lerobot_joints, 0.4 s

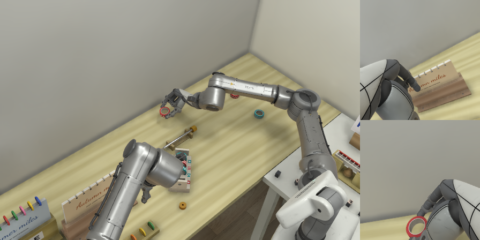R joints 54 76 -47 91 -123 43 -92, 754 -360 77, 45 49 -75, 80 -60 9, 24, tips 14 20 134, 16 73 135, 7 47 70, -11 45 62. L joints 100 64 -55 111 -96 97 -112, 526 127 272, 0 0 -100, -100 0 0, 43, tips 12 -10 134, 16 -92 135, 6 -47 80, -11 -44 72. Torso joints 501. Base. Camera 68 688 1321, 35 -60 -72, -82 -56 7
{"right_j1.pos": 54.0, "right_j2.pos": 75.9, "right_j3.pos": -47.1, "right_j4.pos": 91.2, "right_j5.pos": -122.6, "right_j6.pos": 42.8, "right_j7.pos": -91.9, "right_grip.pos": 23, "right_thumb_x.pos": 13.6, "right_thumb_y.pos": 20.2, "right_thumb_z.pos": 134.0, "right_index_x.pos": 16.3, "right_index_y.pos": 73.2, "right_index_z.pos": 135.5, "right_middle_x.pos": 7.3, "right_middle_y.pos": 47.2, "right_middle_z.pos": 70.2, "right_ring_x.pos": -10.7, "right_ring_y.pos": 44.8, "right_ring_z.pos": 62.2, "left_j1.pos": 99.7, "left_j2.pos": 63.8, "left_j3.pos": -54.9, "left_j4.pos": 111.0, "left_j5.pos": -96.3, "left_j6.pos": 97.5, "left_j7.pos": -111.6, "left_grip.pos": 42, "left_thumb_x.pos": 11.9, "left_thumb_y.pos": -10.0, "left_thumb_z.pos": 134.0, "left_index_x.pos": 16.2, "left_index_y.pos": -91.7, "left_index_z.pos": 135.4, "left_middle_x.pos": 6.3, "left_middle_y.pos": -47.0, "left_middle_z.pos": 80.1, "left_ring_x.pos": -10.7, "left_ring_y.pos": -43.9, "left_ring_z.pos": 71.7, "t1.pos": 500.9, "forward.pos": 0.0, "left.pos": 0.0, "turn_left.pos": 0.0}

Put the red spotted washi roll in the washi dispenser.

{"right_j1.pos": 65.7, "right_j2.pos": 77.9, "right_j3.pos": -51.9, "right_j4.pos": 108.6, "right_j5.pos": -121.9, "right_j6.pos": 59.2, "right_j7.pos": -111.1, "right_grip.pos": 8, "right_thumb_x.pos": 14.7, "right_thumb_y.pos": 36.6, "right_thumb_z.pos": 131.1, "right_index_x.pos": 19.0, "right_index_y.pos": 58.2, "right_index_z.pos": 131.4, "right_middle_x.pos": 7.3, "right_middle_y.pos": 48.3, "right_middle_z.pos": 68.2, "right_ring_x.pos": -10.7, "right_ring_y.pos": 46.2, "right_ring_z.pos": 60.8, "left_j1.pos": 99.7, "left_j2.pos": 63.8, "left_j3.pos": -54.9, "left_j4.pos": 111.0, "left_j5.pos": -96.4, "left_j6.pos": 97.4, "left_j7.pos": -111.7, "left_grip.pos": 42, "left_thumb_x.pos": 11.8, "left_thumb_y.pos": -10.6, "left_thumb_z.pos": 133.9, "left_index_x.pos": 16.2, "left_index_y.pos": -92.2, "left_index_z.pos": 135.4, "left_middle_x.pos": 6.5, "left_middle_y.pos": -47.0, "left_middle_z.pos": 80.4, "left_ring_x.pos": -10.7, "left_ring_y.pos": -43.9, "left_ring_z.pos": 71.8, "t1.pos": 500.8, "forward.pos": 0.0, "left.pos": 0.0, "turn_left.pos": 0.0}
